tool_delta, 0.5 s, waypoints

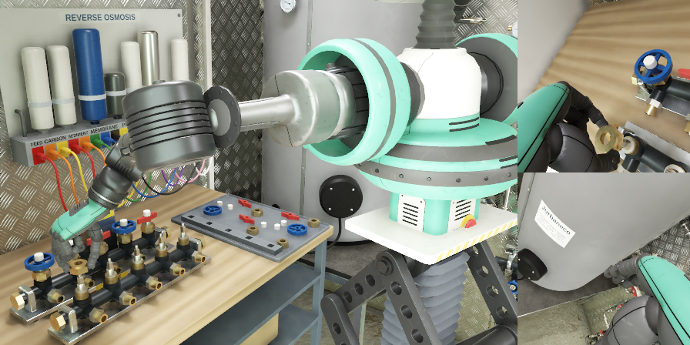R 449 111 1272, 0 100 -1, -13 1 99, 96, tips 15 -12 123, 21 106 124, 4 106 125, -13 107 122, -28 104 102. L -334 458 802, 0 100 0, 93 0 36, 15, tips 14 -26 124, 15 -67 125, 7 -45 63, -10 -42 56, -22 -41 51. Base. Camera 597, 0 32 95, 100 -1 0

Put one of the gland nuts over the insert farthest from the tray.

R500500500 L501499532500501500485t503486497i502514496m500500500r500500500l501500500 B500500500
